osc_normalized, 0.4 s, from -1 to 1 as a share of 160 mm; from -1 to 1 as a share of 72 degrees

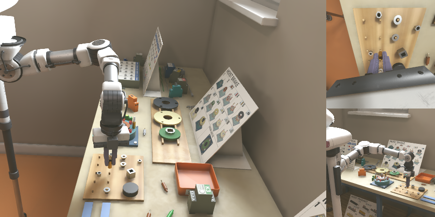R 656 -360 63, 0 0 -100, 98 20 0, 12. Base. Camera 692 -1167 684, 13 88 -45, 99 -9 11

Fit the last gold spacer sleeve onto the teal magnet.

[-0.001, 0.304, 0.406, -0.001, -0.002, -0.015, 0.82, 0.000, 0.000, 0.000]
